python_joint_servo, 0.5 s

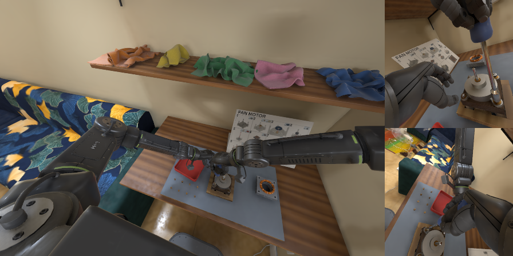R joints 105 24 -130 116 74 -22 29, 397 9 244, -10 -3 -99, 32 95 -6, 20, tips 12 22 104, 20 53 105, 6 56 105, -8 36 46, -18 35 43. L joints 69 39 -114 92 48 5 40, 479 36 137, -3 -45 -89, -64 70 -33, 26, tips 12 -20 104, 20 -59 106, 5 -58 105, -8 -34 55, -18 -33 50. Torso joints 841. Base. Camera 130 27 753, 66 23 -71, 33 -94 0
right.servo_j([1.828, 0.423, -2.262, 2.023, 1.296, -0.377, 0.512])
right.gripper.move(0.020)
right.move_thumb(0.012, 0.022, 0.104)
right.move_index(0.020, 0.053, 0.105)
right.move_middle(0.006, 0.056, 0.105)
right.move_ring(-0.008, 0.036, 0.046)
right.move_little(-0.018, 0.035, 0.043)
left.servo_j([1.200, 0.685, -1.993, 1.604, 0.835, 0.090, 0.707])
left.gripper.move(0.026)
left.move_thumb(0.012, -0.020, 0.104)
left.move_index(0.020, -0.059, 0.106)
left.move_middle(0.005, -0.058, 0.105)
left.move_ring(-0.008, -0.034, 0.055)
left.move_little(-0.018, -0.033, 0.050)
torso.move(0.841)
base.move(0.000, 0.000, 0.000)

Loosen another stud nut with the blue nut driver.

right.servo_j([1.547, 0.438, -1.918, 1.726, 2.050, -0.878, -0.954])
right.gripper.move(0.005)
right.move_thumb(0.012, 0.031, 0.102)
right.move_index(0.020, 0.051, 0.105)
right.move_middle(0.005, 0.050, 0.103)
right.move_ring(-0.009, 0.035, 0.047)
left.servo_j([1.200, 0.685, -1.995, 1.602, 0.835, 0.093, 0.708])
left.move_index(0.020, -0.059, 0.105)
left.move_middle(0.005, -0.059, 0.105)
left.move_ring(-0.008, -0.034, 0.056)
left.move_little(-0.018, -0.033, 0.049)
